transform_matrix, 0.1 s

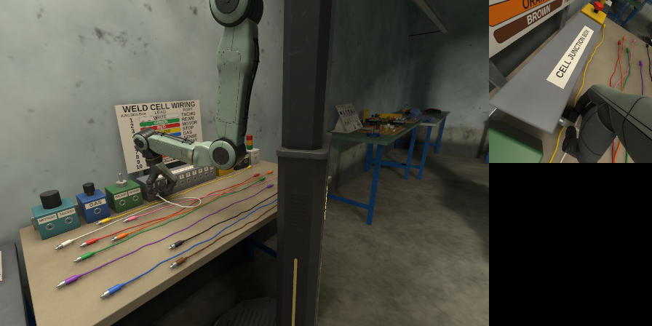R 498 -41 32, 27 33 -91, -42 -81 -42, 0, tips 21 42 128, 25 68 131, 8 54 76, -14 51 68. Base. Camera -198 664 458, 36 -88 -30, -93 -37 -3
matrix: 0.866 -0.423 0.268 0.498 -0.494 -0.805 0.327 -0.041 0.077 -0.416 -0.906 0.032; gripper: 0.000; thumb: 0.021 0.042 0.128; index: 0.025 0.068 0.131; middle: 0.008 0.054 0.076; ring: -0.014 0.051 0.068
base: 0.000 0.000 0.000

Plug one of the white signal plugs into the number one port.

matrix: 0.866 -0.421 0.269 0.507 -0.494 -0.806 0.327 -0.045 0.079 -0.416 -0.906 0.033; thumb: 0.025 0.057 0.120; index: 0.028 0.052 0.122; ring: -0.014 0.051 0.067
